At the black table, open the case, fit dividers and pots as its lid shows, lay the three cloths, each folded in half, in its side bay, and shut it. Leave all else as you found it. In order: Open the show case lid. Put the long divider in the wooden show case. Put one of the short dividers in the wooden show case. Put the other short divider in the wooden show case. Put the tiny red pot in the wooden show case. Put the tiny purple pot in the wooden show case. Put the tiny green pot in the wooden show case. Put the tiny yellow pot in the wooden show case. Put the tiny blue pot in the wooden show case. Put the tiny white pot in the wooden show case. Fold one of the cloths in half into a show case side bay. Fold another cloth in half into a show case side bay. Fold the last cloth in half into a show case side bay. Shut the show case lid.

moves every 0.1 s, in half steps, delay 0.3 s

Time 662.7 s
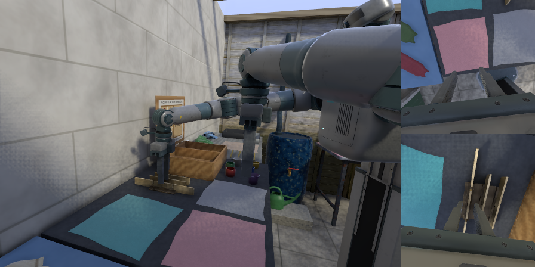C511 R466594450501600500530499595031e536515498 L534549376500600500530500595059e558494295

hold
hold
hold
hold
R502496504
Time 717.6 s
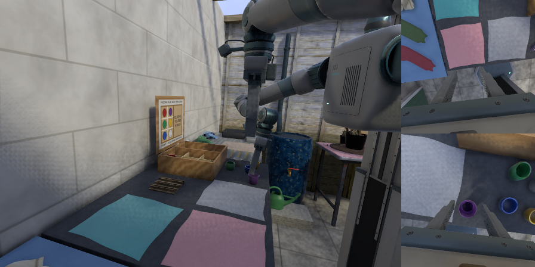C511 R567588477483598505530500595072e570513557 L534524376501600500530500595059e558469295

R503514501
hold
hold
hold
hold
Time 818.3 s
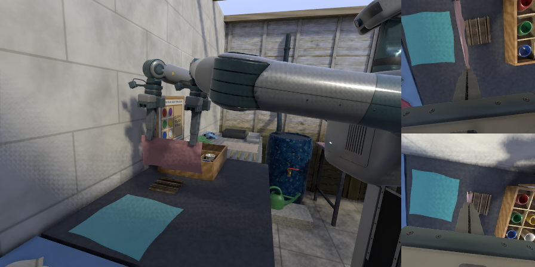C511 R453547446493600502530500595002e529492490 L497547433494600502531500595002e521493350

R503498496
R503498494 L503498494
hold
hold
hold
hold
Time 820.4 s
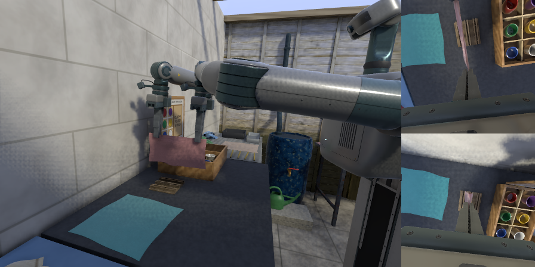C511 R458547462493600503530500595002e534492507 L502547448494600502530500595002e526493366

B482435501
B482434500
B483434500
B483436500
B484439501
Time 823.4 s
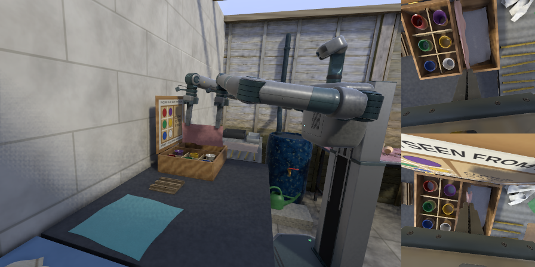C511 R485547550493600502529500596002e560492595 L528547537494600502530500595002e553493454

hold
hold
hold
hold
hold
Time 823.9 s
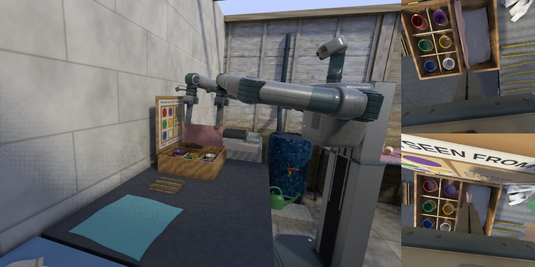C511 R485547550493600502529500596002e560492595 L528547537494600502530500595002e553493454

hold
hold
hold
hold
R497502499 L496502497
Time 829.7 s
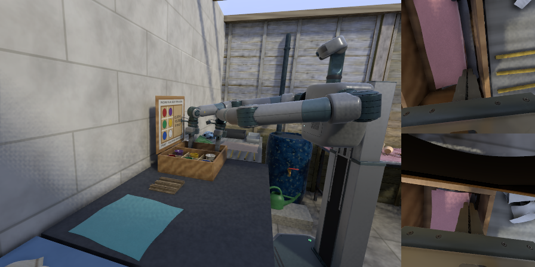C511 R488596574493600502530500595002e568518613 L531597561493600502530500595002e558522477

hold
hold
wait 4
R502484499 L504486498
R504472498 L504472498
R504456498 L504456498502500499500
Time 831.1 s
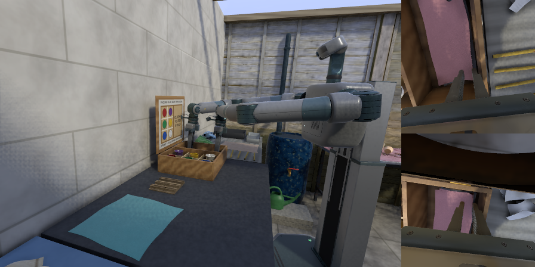C511 R488591574493600502530500595022e568515613 L532591560494600502530500595021e557519476

R509438479499502498500 L508438477499502498500
R516446471500504496507 L513446466499504498507
R522458461499506494500 L517460452500508496500e488492461
R526470456499508494506 L521472443498508492506
R527480458498508492500 L523482442498508492500
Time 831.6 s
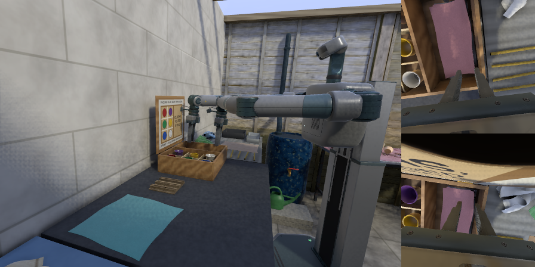C511 R489578572493600502530500595035e567509614 L532578558494600502530500595034e556511474

R526486461498508492503 L523486446496508493503
R523488467497506495500 L520488457497506495500
R518490474498506496500 L516490466497506495500
R512492484
hold
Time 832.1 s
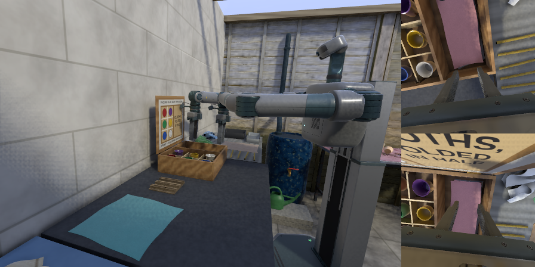C511 R493571563499600501536500593051e566506611 L536572547498600501536500593050e553509464

R504498495
hold
hold
hold
hold
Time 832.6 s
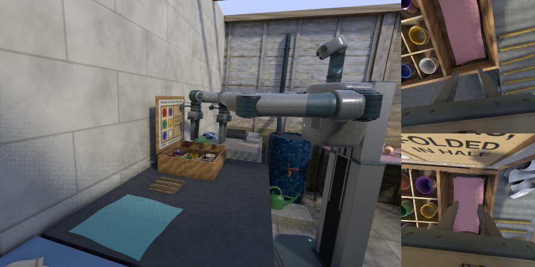C511 R495571561500600500538500593051e565505610 L537571544500600500538500593050e553509460

B501503500
B503509500
L502498495 B505516499
B507523499
B509529500
B511535500
B513541499
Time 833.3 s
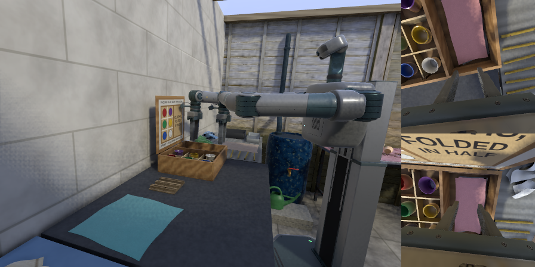C511 R494571559500600500538500593051e564505606 L536571542500600500538500593050e552509457

B515546498
B516550499
B517554499
B519558499
B520561499
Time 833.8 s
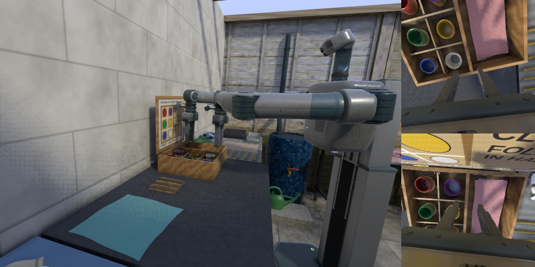C511 R487571538500600500538500592051e557505587 L529571521500600500538500592050e544509437

B521564499
B521566499
B521567499
B522568499
B522568498
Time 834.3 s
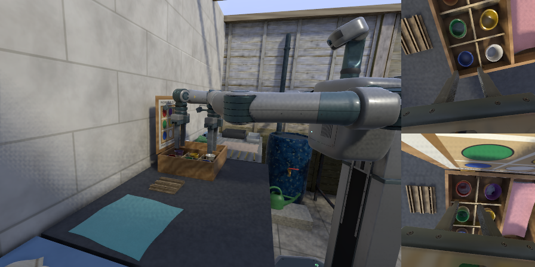C511 R476571507500600500538500592051e546505555 L517571489500600500538500592050e533509405

B522568498
B521567499
B521565499
B520562499
B519559499
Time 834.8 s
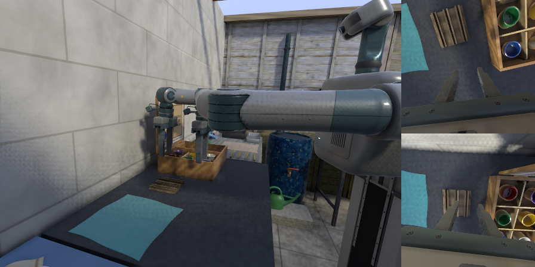C511 R463571471500600500539500592051e534505519 L504571453500600500539500592050e519509369

B517555499
B516551499
B515546499
B513541499
B511536499
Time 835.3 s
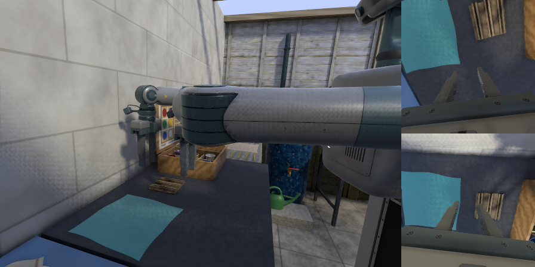C511 R451571438500600500539500592051e522505486 L492571420500600500539500592050e507509337

B510530500
B508524500
B506518500
B504511499
B502505500
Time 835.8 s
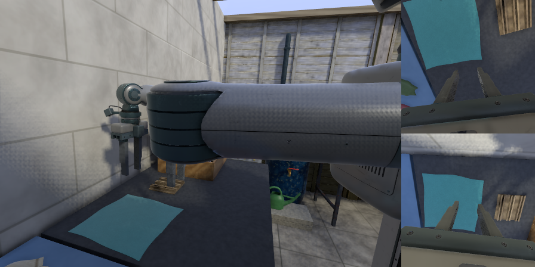C511 R443571417500600501540500592051e514505465 L485571399500600500540500592050e499509316

hold
hold
hold
hold
hold
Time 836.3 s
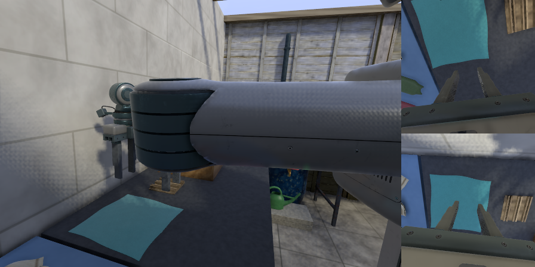C511 R441571412500600500540500592051e512505460 L482571394500600500540500592050e497509310

R497510495 L497510495
R493522495 L493522495
R485538492 L485538492
R478548489500498500500 L478550489500498500500
R474558487 L473558488
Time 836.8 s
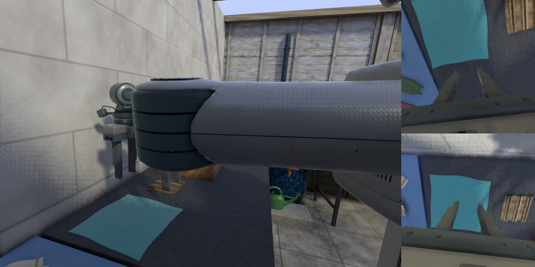C511 R441571412500600500540500592051e512505459 L482571394500600500540500592050e497509310

R472560486 L473560488
R472562486 L473562488
R472564486501498502500 L473562488501498502500
R472564486 L473564488
R474564485 L475564488
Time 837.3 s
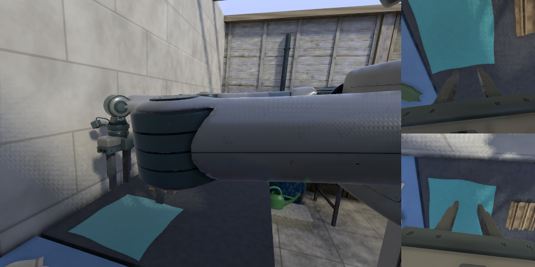C511 R436582410500600500539500592051e510511454 L478582392501600500539500592050e497515310

R477558487500498500500 L477558492
R484552491 L485552492
R493544495 L490544494
R498534496 L498534496
R501520497 L501520497
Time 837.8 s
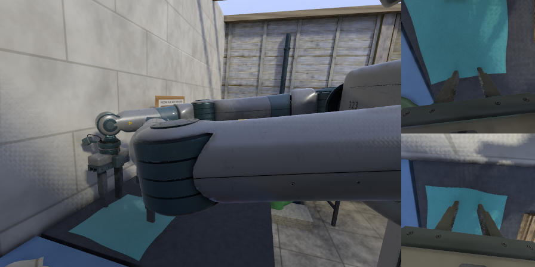C511 R430595408500600500538500593051e507518444 L472595390500600500538500592050e498522309

L502508499
hold
hold
hold
R504498498
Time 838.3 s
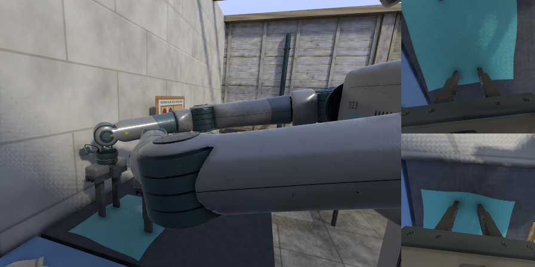C511 R428603407500600500537500593051e506522440 L470602390500600500538500592050e499526310

R504502498 L502502499
R504504500 L504504498
R502506499 L504506498
R502506499 L501506497
hold
R502506499500500500493 L503506496500498500493
hold
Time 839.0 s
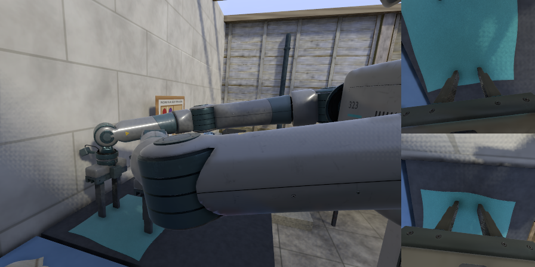C511 R428603407500600500537500593051e506522440 L470603390500600500538500592050e499526310

hold
hold
R504504498500500500493 L502504499500500500493
hold
hold
hold
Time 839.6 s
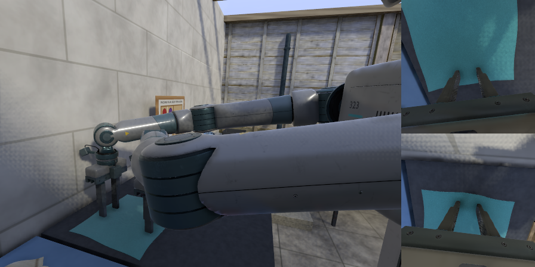C511 R428603407500600500538500593044e506522439 L470603390500600500538500593044e499526310

R504504498500500500493 L502504499500500500494
hold
hold
hold
R504504498500500500494 L503504496500500500493
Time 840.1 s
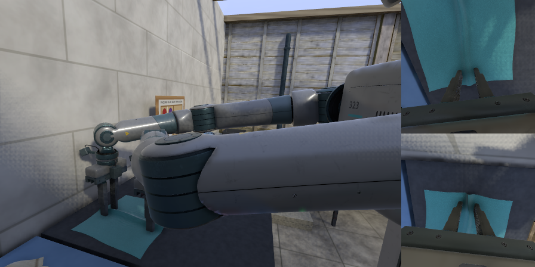C511 R428603407500600500538500593032e506522440 L470603390500600500538500593032e499526310

hold
hold
hold
R503506501500500500493 L503504496500500500493
R503504501
hold
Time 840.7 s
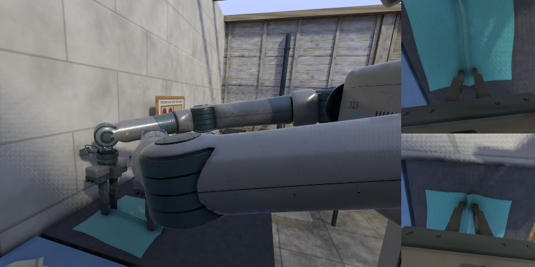C511 R428603407500600500538500593026e506522440 L470603390500600500538500593026e499526310

hold
R502504499500500500494 L501506497500500500494
hold
R504506498 L502504499
hold
R504504498500500500493 L502504499500500500493
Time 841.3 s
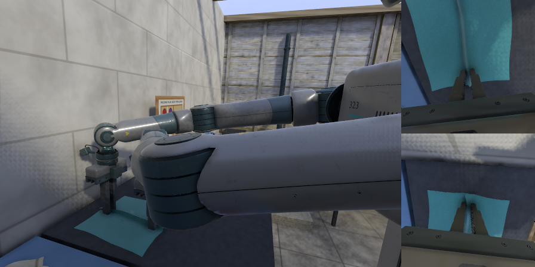C511 R428603407500600500537500593014e506522440 L470603390500600500538500593014e499526310

R504504498500500500493 L501504497500500500493
R504506498500500500495 L503504496500500500495
hold
R504504498
hold
hold
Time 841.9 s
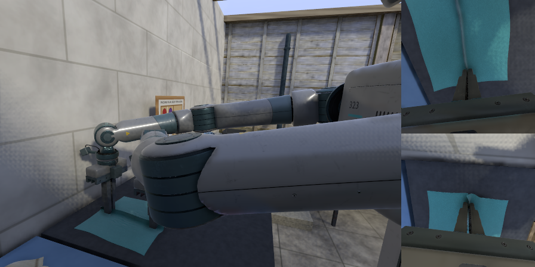C511 R428603407500600500538500593005e506522440 L470603390500600500538500593002e499526310

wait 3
R502494499 L503494496
R502480499 L503480496
R502462499 L501462497
R504446498 L502446499
R504438498 L504438498
R504436498 L504436498
R503434496 L504434498
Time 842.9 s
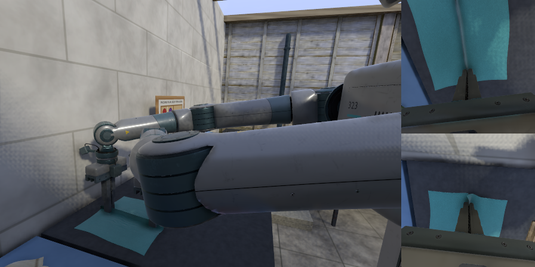C511 R428601407500600500537500593002e506521441 L470601390500600500538500593002e498525310

R504434498 L504434498
R502432499 L504434498
R502432499 L502434499
R504432498499500498500 L504434498
R505432497 L505434497
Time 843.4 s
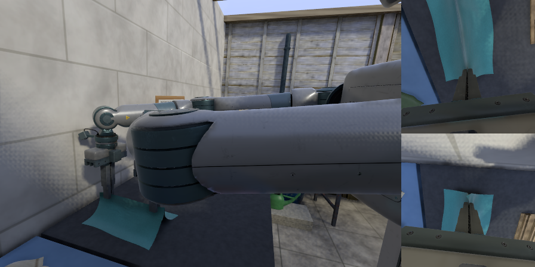C511 R428588407500600500538500593002e506514443 L470588390500600500538500593002e497517309

R507434496 L507434496
R509434495 L509432495
R511434494501498502500 L511434496500498500500
R513434491502498504500 L514434497501496502500
R515436490501496506500 L518436495500496504500
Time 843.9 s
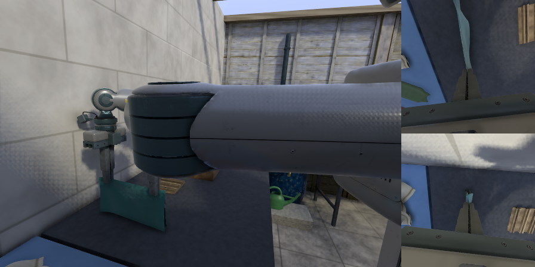C511 R428574407501600500538500593002e506507444 L470574390500600500538500593002e496509308

R518436488501494506500 L521436493501496506500
R520436487503494505500 L523438492503494505500
R520438487503494505500 L523438492502494504500
R517442486 L521442493502496504500
R517448489502496504500 L519450494502496504500
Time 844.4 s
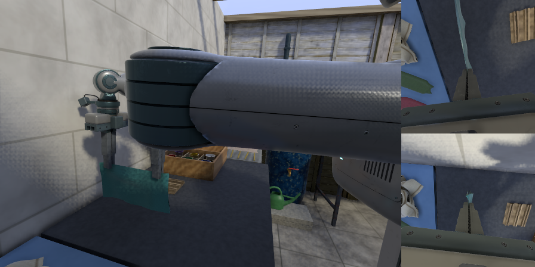C511 R430562406498600500536500593002e507499447 L473562390498600500536500593002e496501307

R515458490 L517458498
R511466492500496504500 L514468497501496502500
R509480495 L510480497
hold
R504496498500500500500
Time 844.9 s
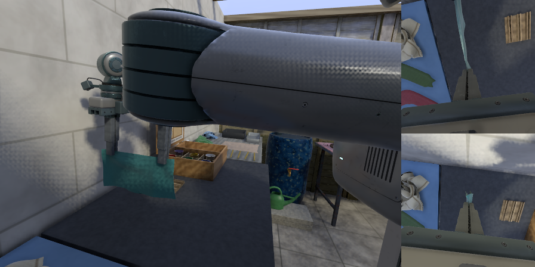C511 R434550404495600502533500594002e508493449 L477550389494600502533500594002e496494304

hold
hold
hold
hold
hold
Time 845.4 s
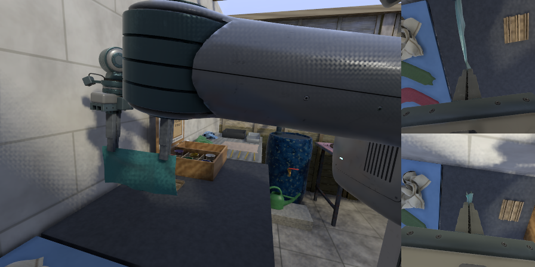C511 R435547403494600502532500595002e509492450 L478547389494600502531500595002e496493304

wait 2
B500498500
B498494500
B496487500
L505496502 B493480500
B491473501
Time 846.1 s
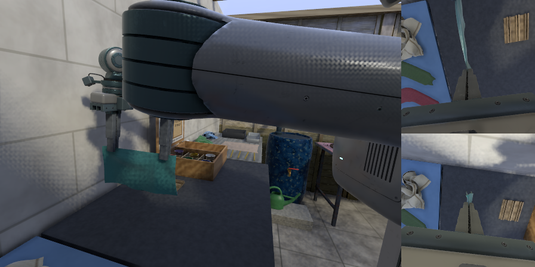C511 R435547403494600502532500595002e509492450 L478547389494600502531500595002e496493305

L505496504498500501500 B489467501
B488461501
B486456500
B484451500
B482447501
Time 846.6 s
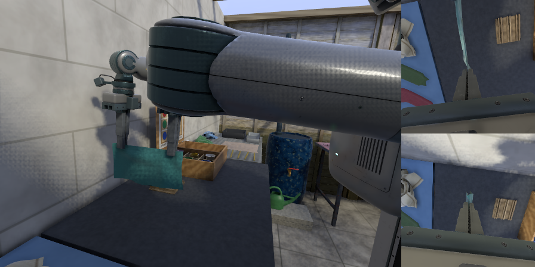C511 R439547414494600502531500595002e513492462 L482547400494600502531500595002e501493316

L504498500 B481443501
B481439501
B480436501
B479435501
B478433501
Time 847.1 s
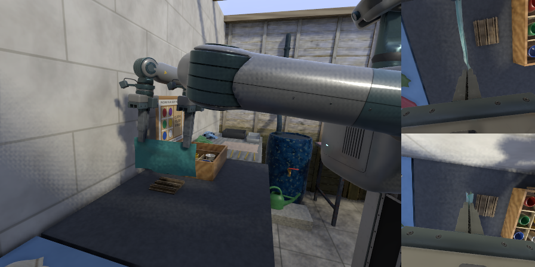C511 R448547438494600502531500595002e523492489 L491547424494600502531500595002e511493343

B478432501
B478432501
B478433501
B479435501
B479437501
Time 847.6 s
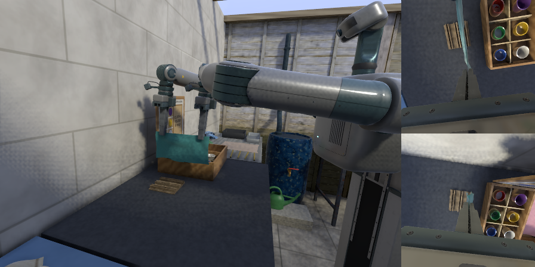C511 R462547476494600502531500595002e536492524 L506547462494600502531500595002e525493378

B480439500
B481442501
B483446501
B484451501
B486456500
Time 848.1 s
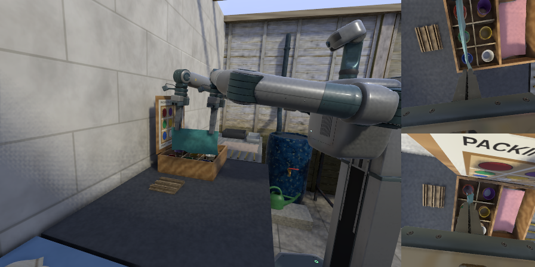C511 R475547511494600502531500595002e549492559 L518547497494600502530501595002e538493413

B488461500
B489467501
B491474501
B494480500
B496486500
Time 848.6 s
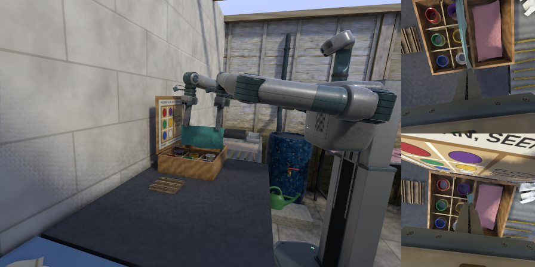C511 R484547535494600501530500595002e558492584 L527547521494600501530501595002e547493439

B498493500
hold
hold
hold
hold
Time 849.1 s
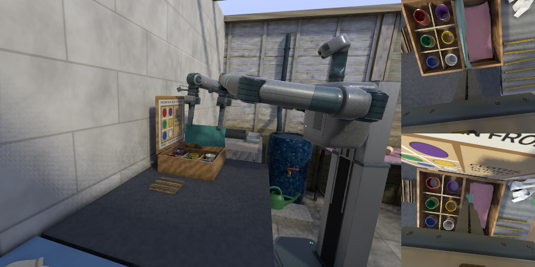C511 R488547546494600501530501595002e561492594 L531547532494600501530501595002e551493448

hold
hold
hold
hold
hold
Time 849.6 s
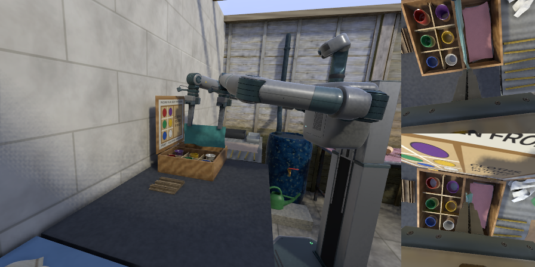C511 R488547546494600502530500595002e561492594 L531547532494600502530500595002e551493448

hold
hold
hold
hold
hold
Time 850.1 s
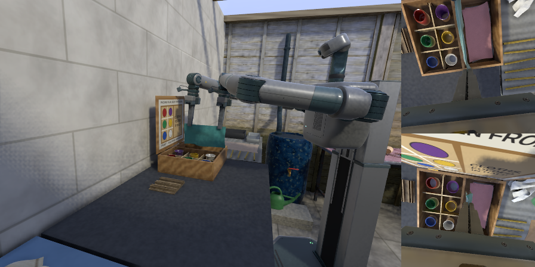C511 R488547546494600502530500595002e561492594 L531547532494600502530500595002e551493448

hold
hold
hold
hold
hold
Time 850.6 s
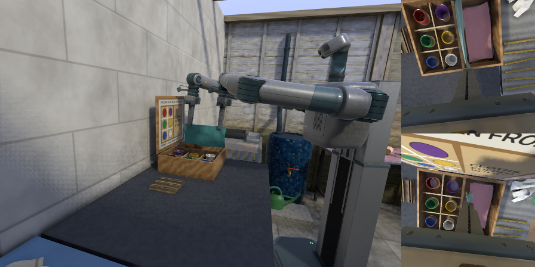C511 R488547546494600502530500595002e561492594 L531547532494600502530500595002e551493448

hold
hold
hold
hold
R496500502 L496500502
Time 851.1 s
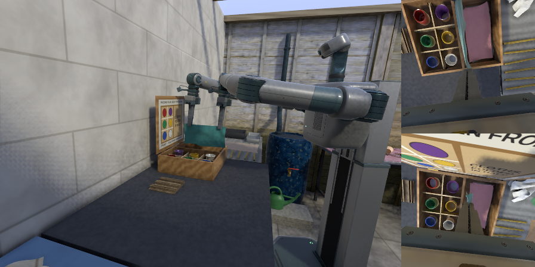C511 R488547546494600502530500595002e561492594 L531547532494600502530500595002e551493448

R491504505 L489504506
R481508508 L482508510
R476510511 L476512511
R473512513501500502500 L473514513
R472516511 L472516511
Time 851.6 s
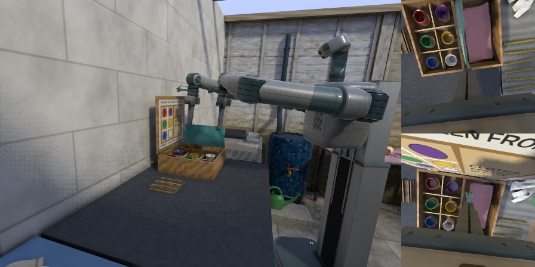C511 R487548546494600502530500595002e561492594 L530547533494600502530500595002e551493449

R476522506 L479522507501500502500
R485528501 L485528501
R493534495 L491534496
R497536490 L495536491
R498536488 L498538488
